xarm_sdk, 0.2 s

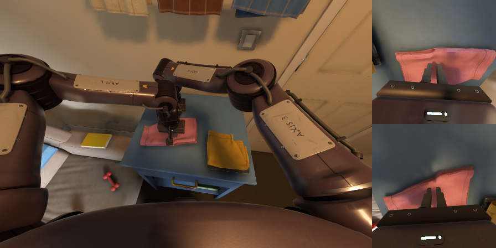R 568 47 63, -1 -1 -100, -6 -100 1, 12. L 457 53 62, 17 -1 -99, 9 100 1, 12. Base. Camera 131 0 584, 60 -1 -80, -2 -100 0
right.set_servo_cartesian([567.6, 47.4, 62.9, 179.5, 0.3, -3.2])
right.set_gripper_position(91)
left.set_servo_cartesian([457.4, 52.9, 62.4, 179.7, 9.8, 175.0])
left.set_gripper_position(94)
base.move(0.0, 0.0, 0.0)

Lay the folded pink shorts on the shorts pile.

right.set_servo_cartesian([567.3, 47.6, 61.4, 180.0, 0.1, -3.2])
right.set_gripper_position(400)
left.set_servo_cartesian([457.1, 52.7, 61.2, 179.7, 9.8, 175.0])
left.set_gripper_position(404)
